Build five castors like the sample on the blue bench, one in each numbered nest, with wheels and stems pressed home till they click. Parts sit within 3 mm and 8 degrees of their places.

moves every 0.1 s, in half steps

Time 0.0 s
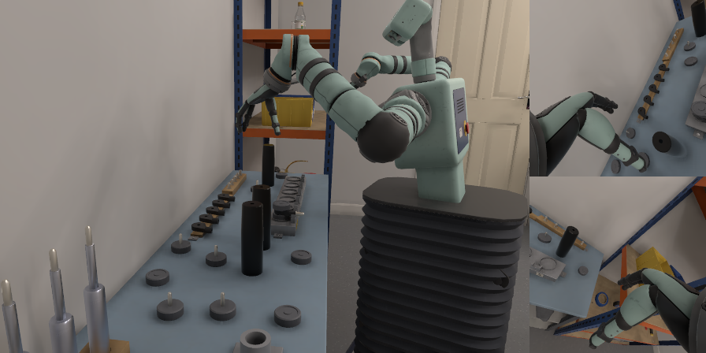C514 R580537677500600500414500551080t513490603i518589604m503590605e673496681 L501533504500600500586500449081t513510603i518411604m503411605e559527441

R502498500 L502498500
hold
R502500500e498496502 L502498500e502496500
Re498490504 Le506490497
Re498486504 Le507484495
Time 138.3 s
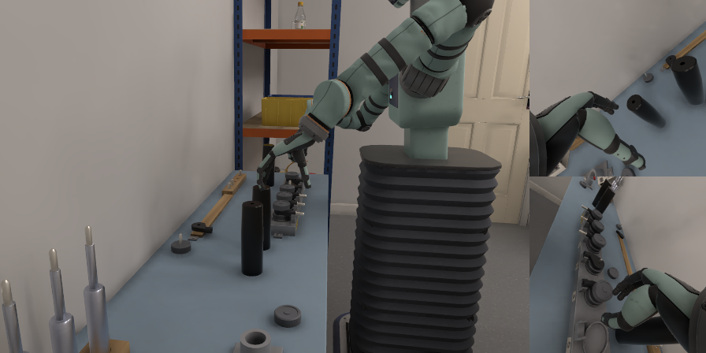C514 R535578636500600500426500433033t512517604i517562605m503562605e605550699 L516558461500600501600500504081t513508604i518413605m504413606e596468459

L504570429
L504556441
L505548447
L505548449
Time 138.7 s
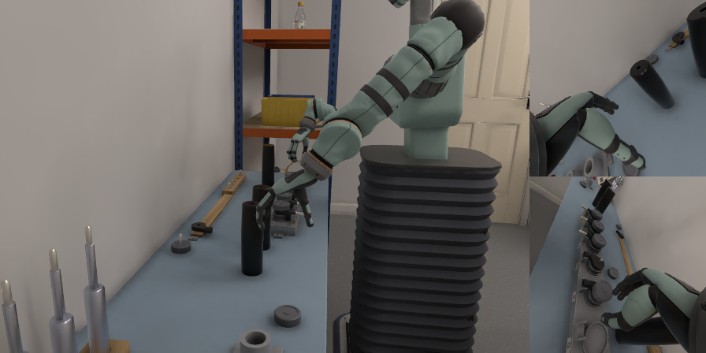C514 R535578636500600500426500433033t512517604i517562605m503562605e605550699 L516572447500600501600500505081t513508604i518413605m504413606e592478456

L505552447
L504554445
L504556443
L503564437
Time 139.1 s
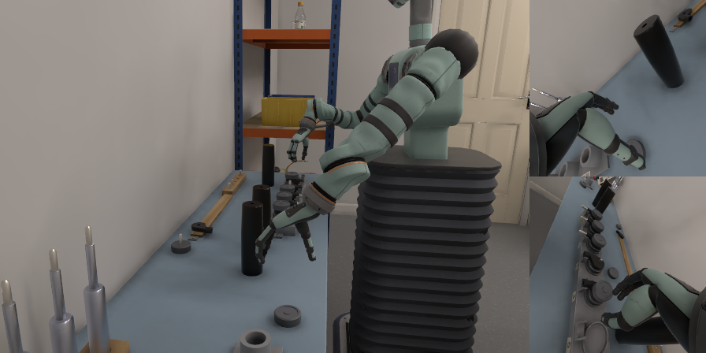C514 R535578636500600500426500433033t512517604i517562605m503562605e605550699 L517585434500600501600500504081t513508604i518413605m504413606e590493454

L504562441e504600499
L504544457e505580503
L505524477e501548504
L503508494e500524502
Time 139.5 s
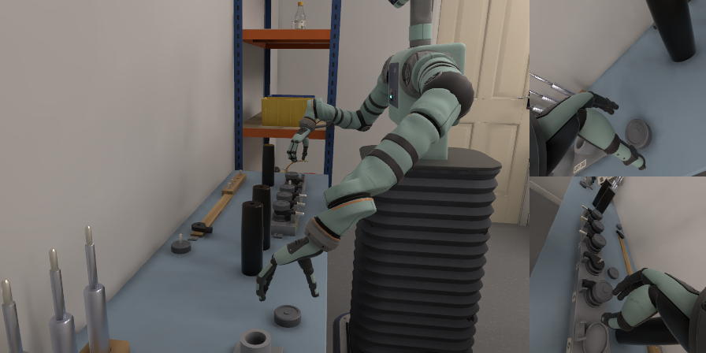C514 R535578636500600500426500433033t512517604i517562605m503562605e605550699 L517596423500600501600500504081t513508604i518413605m504413606e591510454

L502498502
hold
hold
hold
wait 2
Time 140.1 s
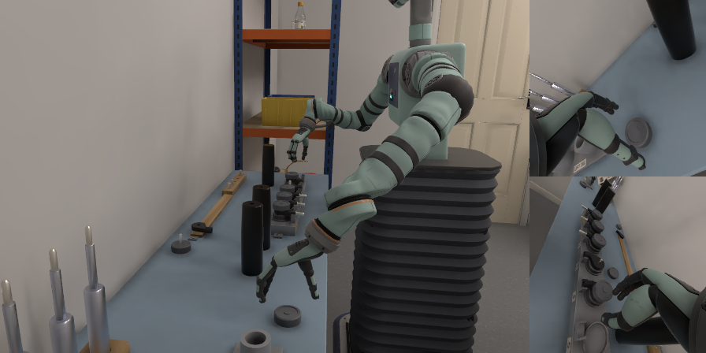C514 R535578636500600500426500433033t512517604i517562605m503562605e605550699 L518596423500600500600500504081t513508604i518413605m504413606e591510454

L501494506
hold
hold
L503496504
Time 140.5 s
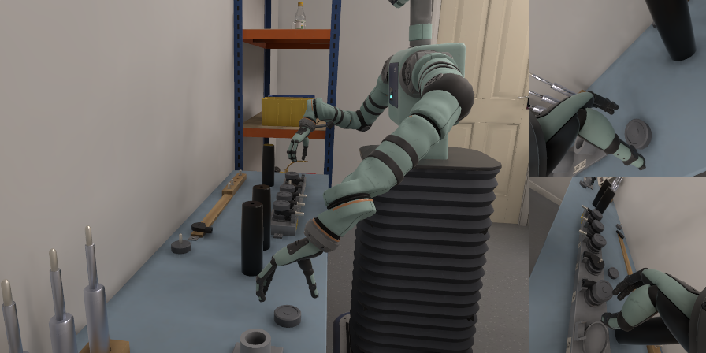C514 R535578636500600500426500433033t512517604i517562605m503562605e605550699 L517596424500600500600500504081t513508604i518413605m504413606e591510454

hold
hold
hold
R513498504 L501508504t500492500i500505500m500504499
R527498506 L501522506t500487500i500510500m500510499
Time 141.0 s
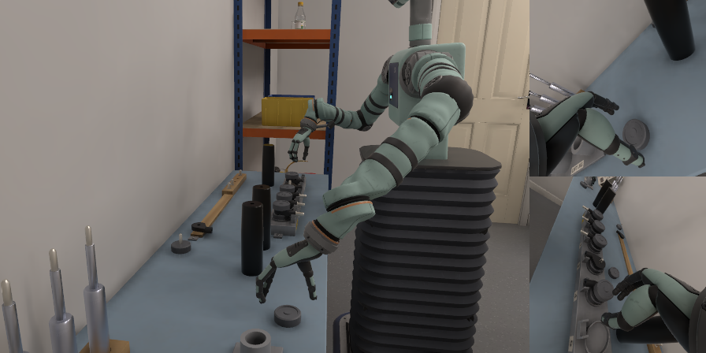C514 R536579636500600500426500433033t512517604i517562605m503562605e606550699 L517598425500600500600500504075t513504605i518417606m504416605e591511454

R554496511500502500500 L501534506t500487500i500509500m500511500e499546508
R581496517500504500500 L503540504t500488500i500506499m500513500e502554512
R596498521500504500500 L504530501t500488500i500507499m500512500e497540510
R592498523500504500500 L502516502t500488500i500510499m500512500e499524508
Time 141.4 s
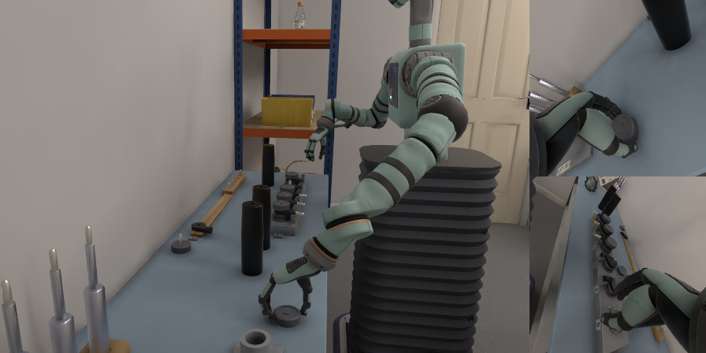C514 R554578640499600500424500435033t512517604i517562605m503562605e621548704 L517606425500600501600500504047t513489604i518428606m504431605e591520456

R558498528500504500500 L502504502t500496500i500511500m500507500
R517500534500504498500 Lt500496500i500502500m500502500
R467500541500504498500 Lt501479496i499510499m500507498
R430500546500504500500 Lt503464489i499518496m500512497
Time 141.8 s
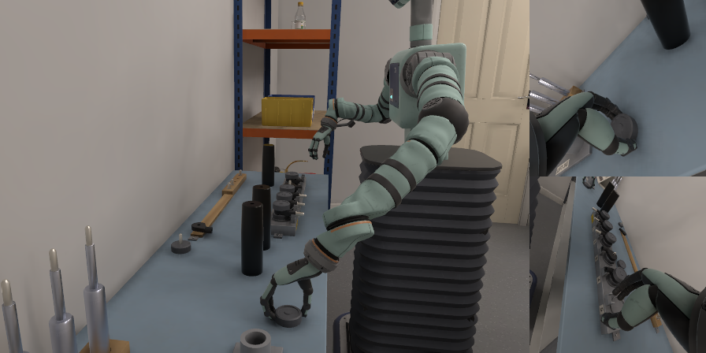C514 R553578648500600500422500437033t512517604i517562605m503562605e629543708 L518606425500600500600500504043t513488604i518433605m503431605e591521457

R416498546500504500500e448498503 Lt503461486i499522495m500514496
R421496541500504500500e449502497 Lt503460485i499525494m501518496
R445496528 L500490502i499525493
R470496514500502502500 L501480506
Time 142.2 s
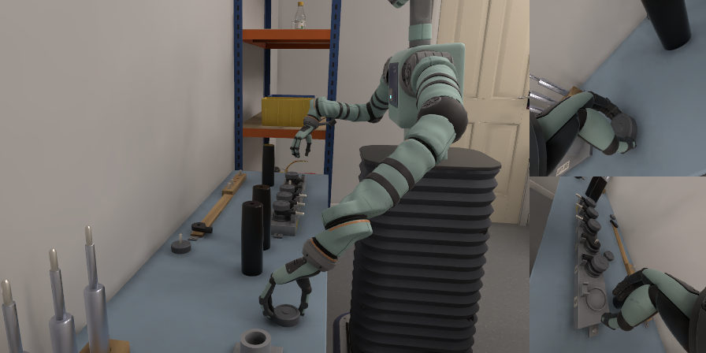C514 R538579655500600500421500439033t512517604i517562605m503562605e618542708 L517605425500600500600500504041t513486605i517433605m503432606e591521456

R489496508 L503456522t502464487i500523495m501517496e520456485
L504434542t501470491i500518497m501514497
L505416562t502467489i499520495m501515496
L505410576t502464487i499522494m500517495
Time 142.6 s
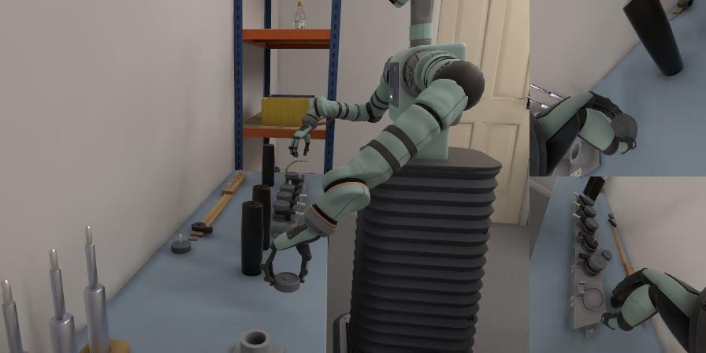C514 R537578655500600500421500439033t512517604i517562605m503562605e617542708 L517591435500600499600500504041t513487605i518433605m504431606e594504453

L504416574t503463486i499523494
L503426566t503463487
L505430562
L505428562
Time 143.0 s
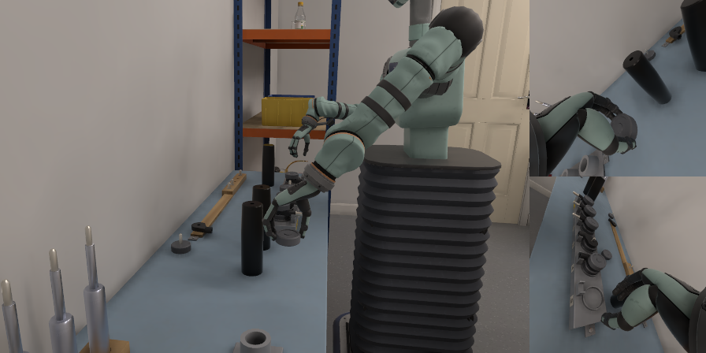C514 R537578656500600500421500439033t512517604i517562605m503562605e617542708 L518575449500600500600500504041t513487605i518434605m503432605e592481455

L505428564t502464488i499521495m501516496
L504422572e515438520
L504412584e525438523
L505406590t502465488
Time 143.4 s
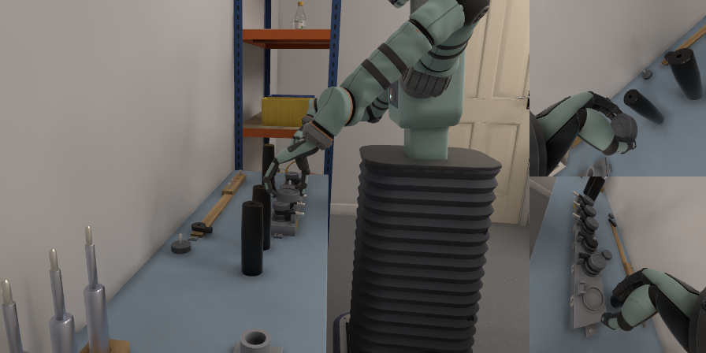C514 R537578656500600500421500439033t512517604i517562605m503562605e617542708 L518557465500600500600500504041t513487605i519434605m503432605e595466460

L507410592
L508426598
L509448606
L506470612
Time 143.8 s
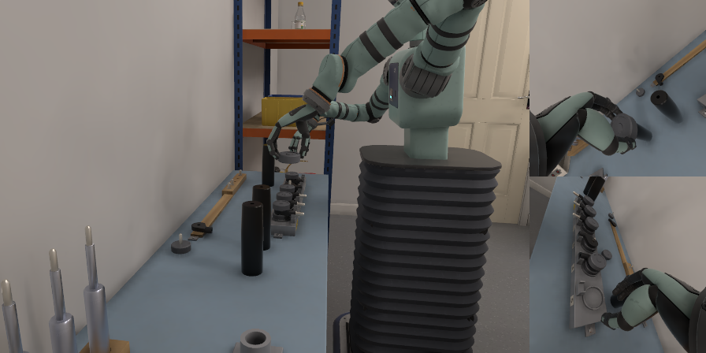C514 R537578656500600500421500439033t512517604i517562605m503562605e617542708 L519543488500600500600500505041t513487605i519434605m503432605e599458464

L505488619
L505496622
L505496622
L507496620e404658481
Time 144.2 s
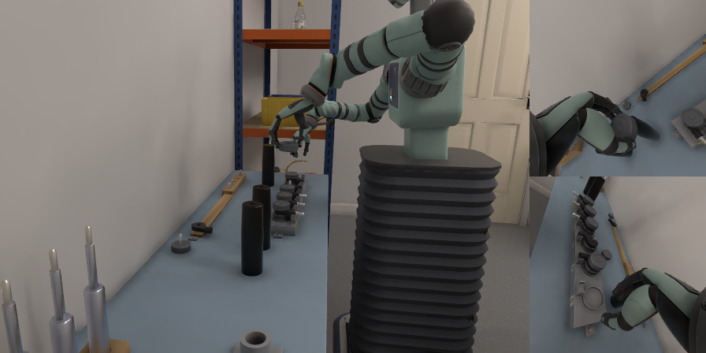C514 R537578656500600500421500439033t512517604i517562605m503562605e617542708 L520543515500600500600500505041t513487605i519434605m503432605e588477457

L507498620500500500500e381650517
L505498624e366624553
L505500624
L507510622
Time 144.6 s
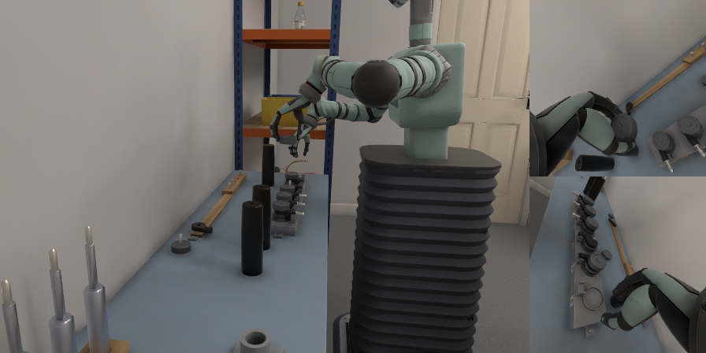C514 R537578656500600500421500439033t512517604i517562605m503562605e617542708 L520543542500600500600500505041t513487605i519434605m503432605e561504467

L508524618
L507538608
L506550598
L507558596e459560599
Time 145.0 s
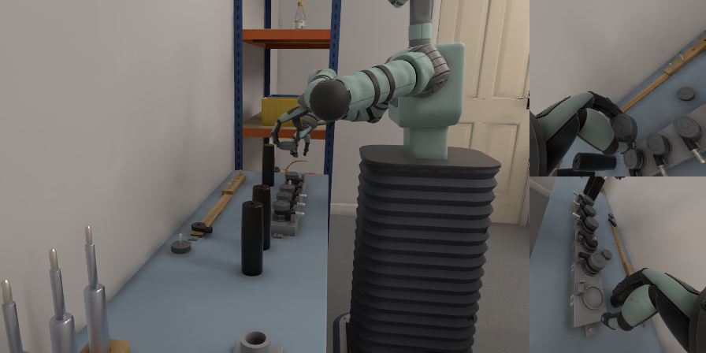C514 R537578656500600500421500439033t512517604i517562605m503562605e617542708 L521553566500600499600500505041t513487605i519434605m503432605e541514490

L506564598e472566601
L506568600e484564601
L506570600
L505566596
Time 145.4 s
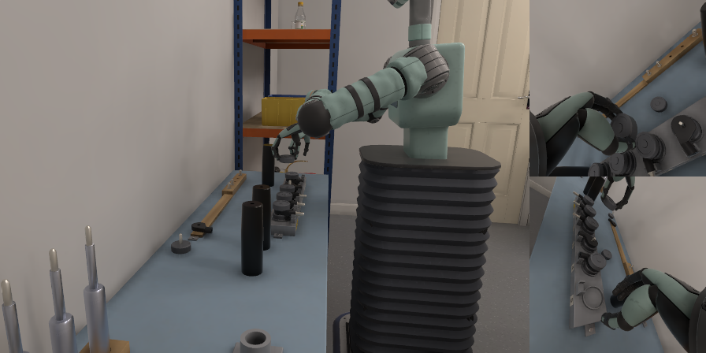C514 R537578656500600500421500439033t512517604i517562605m503562605e617542708 L522569589500600499600500505041t513487605i519434605m503432605e537527513

L507562590t503466489m501516496
L506548570
L504532544
L501516520
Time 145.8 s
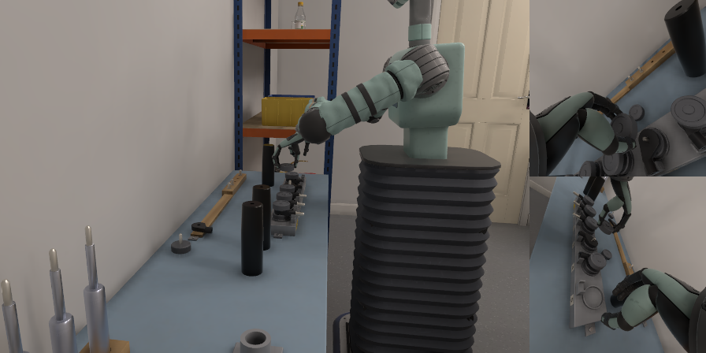C514 R537578656500600500421500439033t512517604i517562605m503562605e617542708 L522578604500600499600500505041t513487605i519434605m504432605e538534530

L501506504
Lt502469490i498518496m501514496
Lt502475494i498514498m501512497
hold
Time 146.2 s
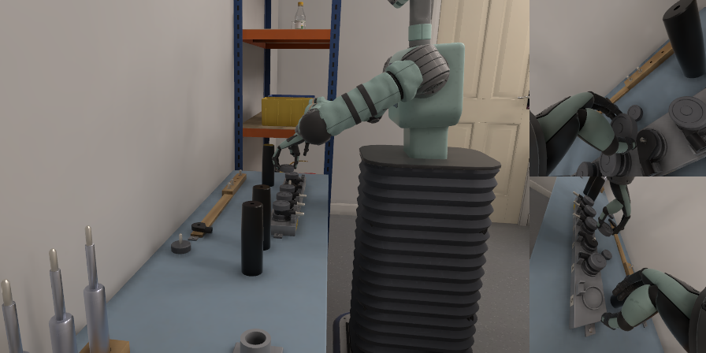C514 R537578656500600500421500439033t512517604i517562605m503562605e617542708 L522579604500600500600500505042t513487605i518433605m504432605e539535530

Lt502473493i499515497
Lt502472492i499516497m500513497
Lt502471492i499517497
hold
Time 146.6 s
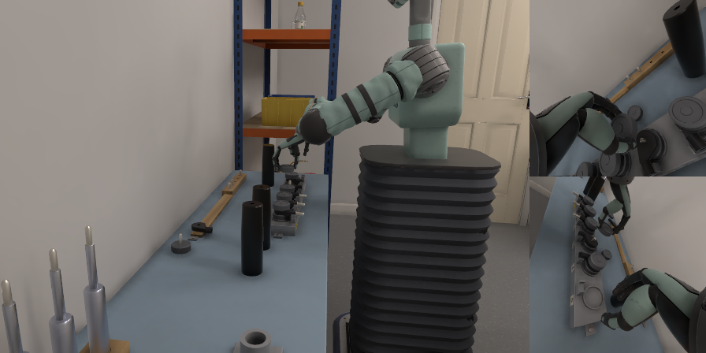C514 R537578656500600500421500439033t512517604i517562605m503562605e617542708 L522579604500600500600500505042t514487604i517434605m503432605e539535530

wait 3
L501498496
L501498494
hold
Lt501471492
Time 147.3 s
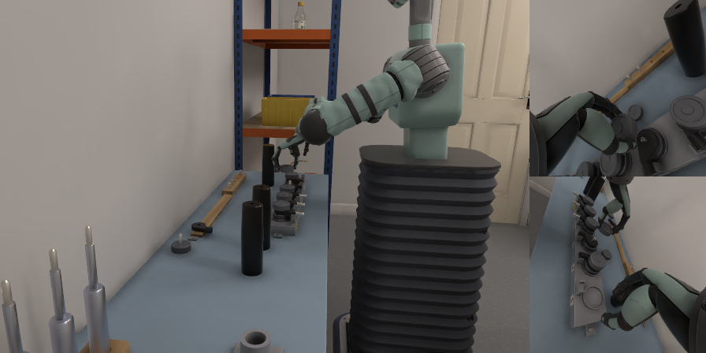C514 R537578656500600500421500439033t512517604i517562605m503562605e617542708 L522579603500600500600500505042t514487604i517433605m503432605e539535529

hold
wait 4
L515518504
L525540509
L519536505
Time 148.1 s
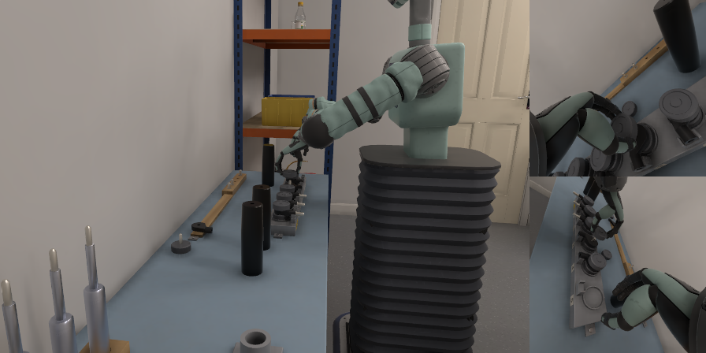C514 R537578656500600500421500439033t512517604i517562605m503562605e617542708 L525585605500600500600500505042t514487604i517433605m503432605e541538531

L506524501
L502520498t500471492
L502520498
L502522498
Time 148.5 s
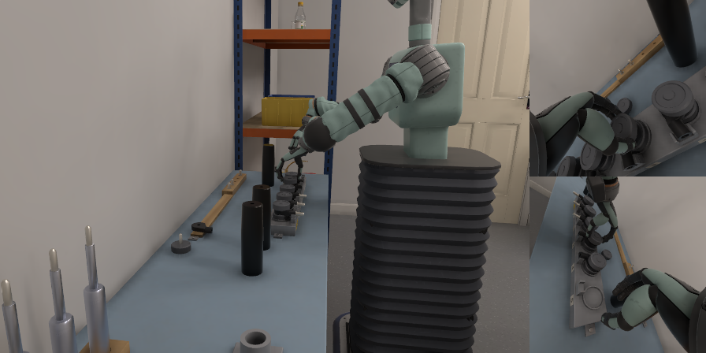C514 R537578656500600500421500439033t512517604i517562605m503562605e617542708 L525590605500600500600500505042t513487604i517434605m503432605e542540531

L502524498
L502520498
L502522498t502467490i500519496m501515496
L501520496t504463487i500523494
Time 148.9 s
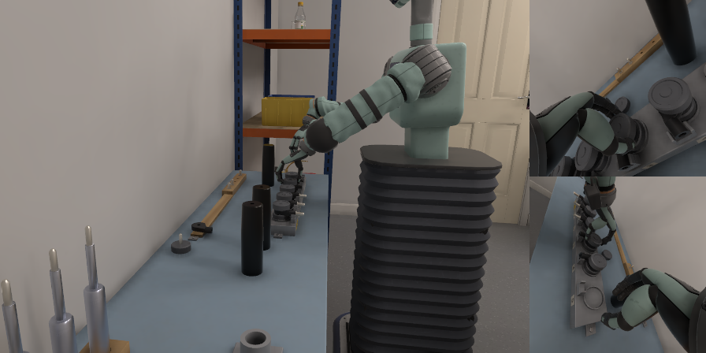C514 R538578656500600500421499439033t512517604i517562605m503562605e617542708 L525592605499600500600501505041t512487604i518434605m503432605e543541532

L501516496t505460485i500525493m501517496
L501500496e496494499
L501484496
L502484498
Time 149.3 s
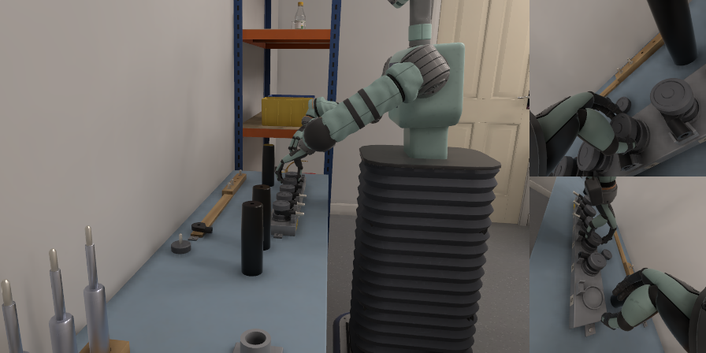C514 R537579656500600499421500439033t512517604i517562605m503562605e617542708 L525591605500600500600500505041t513487605i519435605m504432605e542540531

Lt503462487i498522495m500515497
Lt502470491i498517496m500513497
Lt502472493i498515497m500512498
L502496498t502473493i498515497
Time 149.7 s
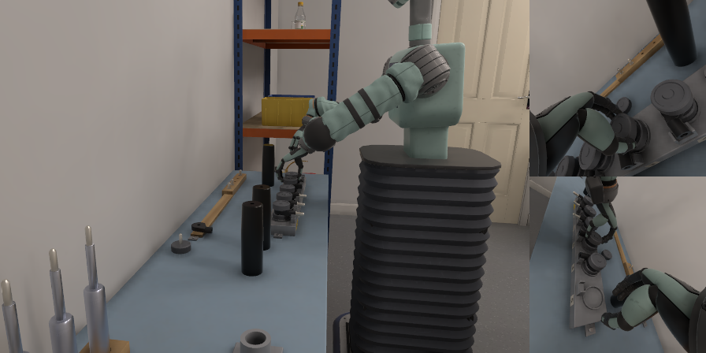C514 R537578656500600500421499439033t512517604i517562605m503562605e617542708 L525590605500600500600500505042t513487605i518434605m503432605e542540531

Lm500511498
Lt502474494i499514498
L502500498t501487498i500507499m500505499
L502504498t500501500i501500500m501500500
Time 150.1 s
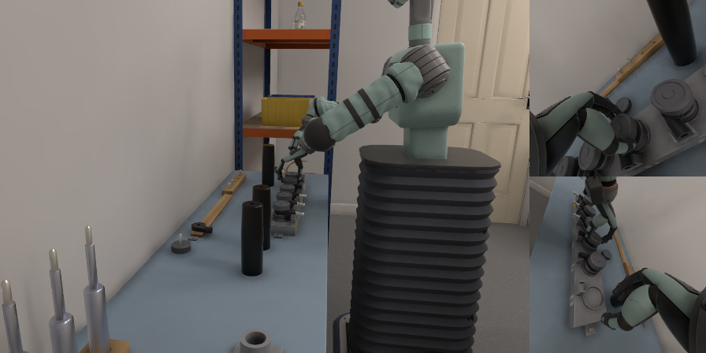C514 R537578656500600500421500439033t512517604i517562605m503562605e617542708 L525591605500600500600500505043t513488605i518434605m503432605e542540531

Li500499500m500499500
Lt500501500i500499500m500499500
L504496499t500502500i500498500m500498500
Lt500503500i500497500m500497500
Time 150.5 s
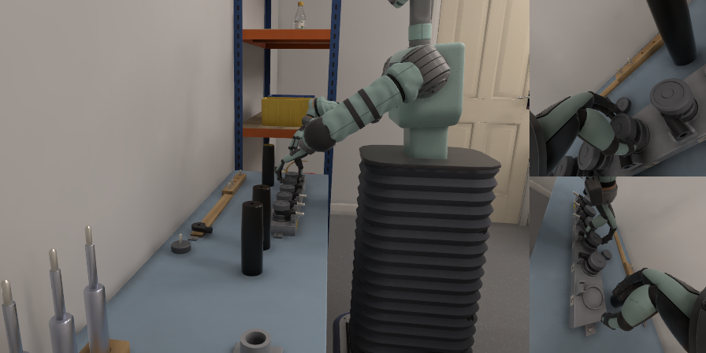C514 R537578656500600500421500439033t512517604i517562605m503562605e617542708 L525591605500600500600500505048t513490605i518431605m503429606e542540531

R499490496500504500500 L502492498t500509500i500491500m500491500
R495482491500510500500 L499484494t500512500i499487500m500486500
R478478475502522500500 L487478478500498500500t500515499i499487500m500484499
R457476456502536500500 L472474458500492500500t500511499
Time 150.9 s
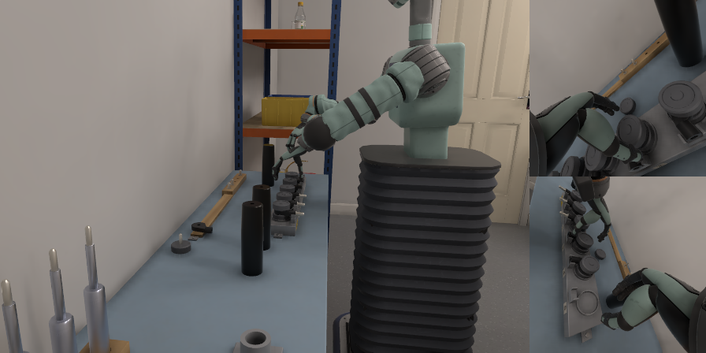C514 R534575653500600500414500450033t512517604i517562605m503562605e614543707 L523587602500600500600500506077t513504604i518416606m503413605e541539529

R441480438500544500500 L456474433500488500500i500496499m500496499
R429488423500548500500 L441478413500484500500t500502500m500501500e488474431
R420494416500550502500e398548403 L436482404500482500500e492468426
R415494411500552502500 L436482404500482500500i500499500e498470428
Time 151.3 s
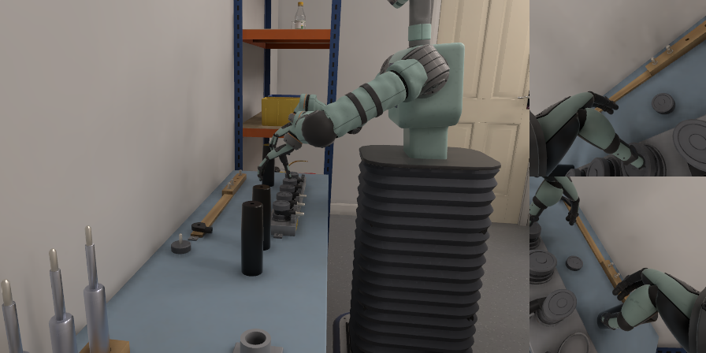C514 R517574636501600500401500485033t512517604i517562605m503562605e593552692 L510583583500600501598499518081t513508604i518414605m503412605e539534515

R415494411500554502500 L436484404498482502500e504472431
R415496413502554502500 L435488400498482502500e507472434
R423496438502546502500 L433492400500482500500e509472438
R436498475500534502500 L431496401500482500500
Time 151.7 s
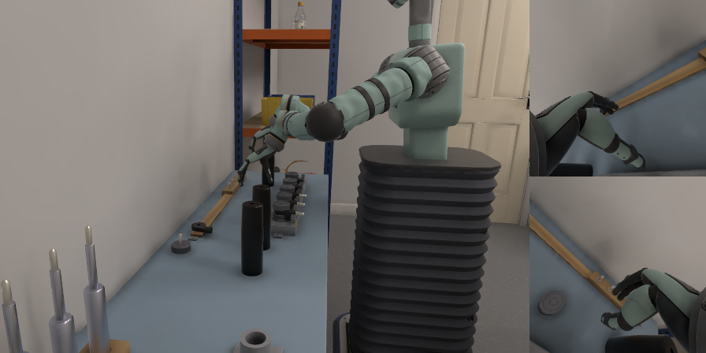C514 R498573620501600500402501522033t512517604i517562605m503562605e574554666 L495582561500600501595500532081t513508604i518413605m503413605e541527499

R447498524500522502500 L433496400498484500500
R454498573500512502500 L434496402498490500500
R460498605 L434496404500494502500
R462496618e501470566 L434500404500498502500
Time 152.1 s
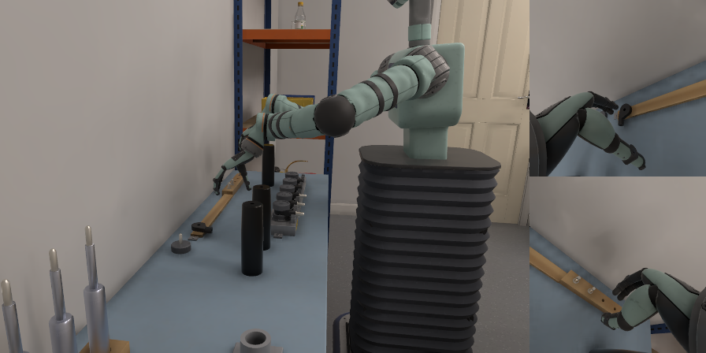C514 R488573637501600500405501530033t512517604i517562605m503562605e570549669 L480582538500600500592499538081t513508604i518413605m503413605e545522489

R463496622e503466564 L436508404
R464498620e502466556 L439516408
R467508612 L439526408
R473522595 L436536406
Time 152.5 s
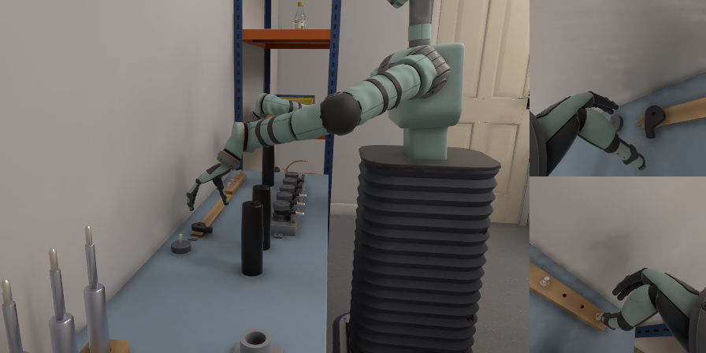C514 R479575662501600500404501529033t512517604i517562605m503562605e571542681 L465587517501600500592499538081t513508604i518413605m503413605e547521485

R481540567 L437538408e487510524
R491558538 L441536413e481512537
R499558518 L454526432
R503544506 L472516456
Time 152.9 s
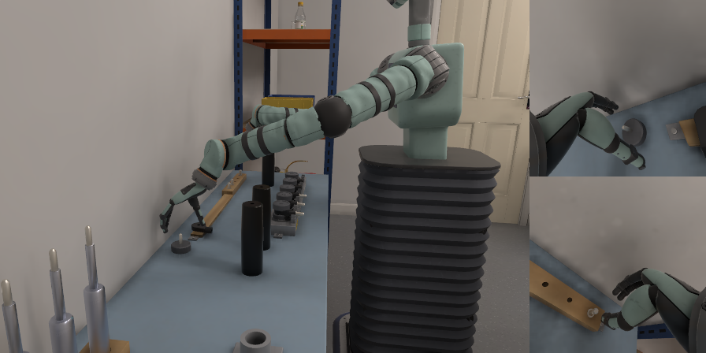C514 R477587670501600500404500530033t512517604i517562605m503562605e571542682 L453594499501600500592499538081t513508604i518413605m503413605e544523491

R504526499 L487508478
hold
hold
R502498500
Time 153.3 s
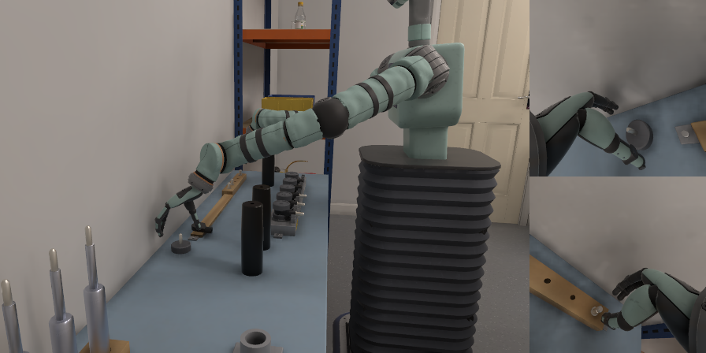C514 R477589670500600500404500530033t512517604i517562605m503562605e572543681 L452595498500600500592500538081t513508604i518413605m503413605e543524494

R502498500
hold
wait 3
R502496502 L505494503
R503496504
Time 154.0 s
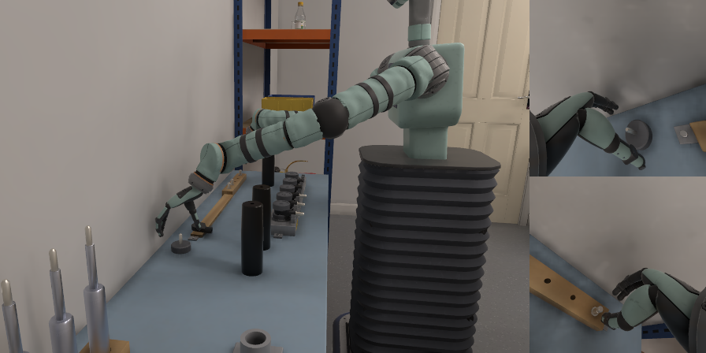C514 R477590670500600500404500530033t512517604i517562605m503562605e572543681 L452595498500600500592500538081t513508604i518413605m503413605e543524494

hold
hold
hold
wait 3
R504510497t500504500i500497500m500495500
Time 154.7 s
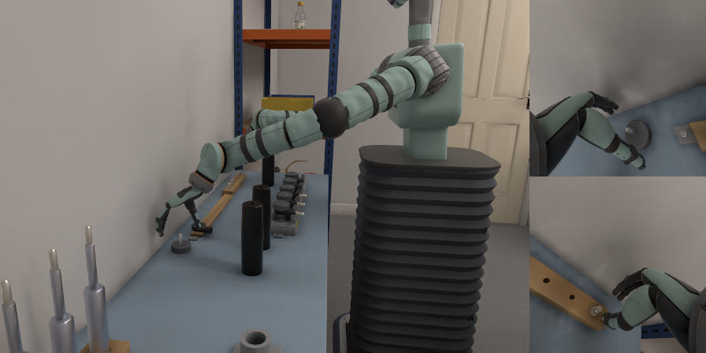C514 R477590670500600500404500530033t512517604i517562605m503562605e572543681 L452595498500600500592500538081t513508604i518413605m503413605e543524494

R503524495500502500500
R501534496t500504500i501497500m500495500
R502540498t500503500i501497500m500495500 L502496502
R504532497t500503500i500497500m500495500
